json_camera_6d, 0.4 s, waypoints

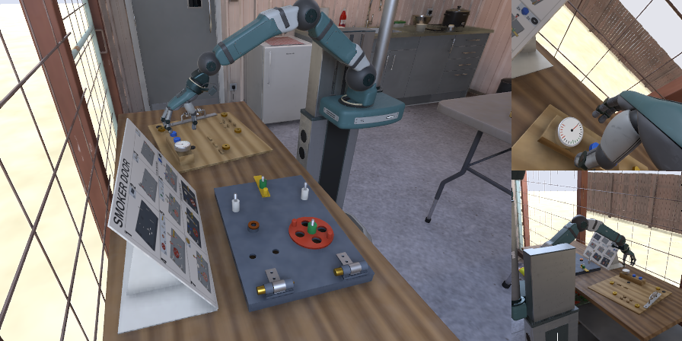R -258 -150 1088, -1 84 54, -95 15 -26, 65, tips 15 6 124, 24 87 126, 6 87 125. Base. Camera 581, 1 -85 -53
{"arm": {"position": [-0.258, -0.150, 1.088], "rotation": [0.299, 0.514, -0.804, -0.954, 0.150, -0.259], "gripper": 0.065, "thumb": [0.015, 0.006, 0.124], "index": [0.024, 0.087, 0.126], "middle": [0.006, 0.087, 0.125]}, "base": [0.000, 0.000, 0.000]}

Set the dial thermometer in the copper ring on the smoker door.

{"arm": {"position": [-0.261, -0.145, 1.080], "rotation": [0.305, 0.507, -0.806, -0.952, 0.153, -0.265], "gripper": 0.065, "thumb": [0.016, 0.006, 0.124], "index": [0.024, 0.087, 0.126], "middle": [0.006, 0.087, 0.125]}, "base": [0.000, 0.000, 0.000]}
